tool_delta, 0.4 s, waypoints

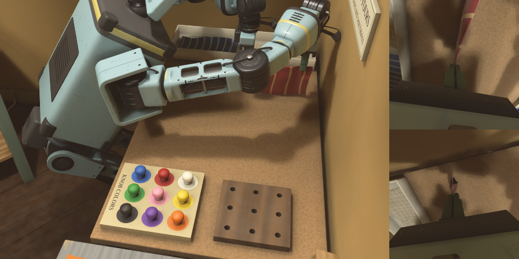R 359 797 1183, 0 100 1, -16 1 -99, 2. L 171 797 1220, 0 100 -1, -18 -1 -98, 2. Base. Camera 1730, -1 67 74, 100 1 0

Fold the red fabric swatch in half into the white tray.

R500500500500500500503 L500500500500500500503 B534565502
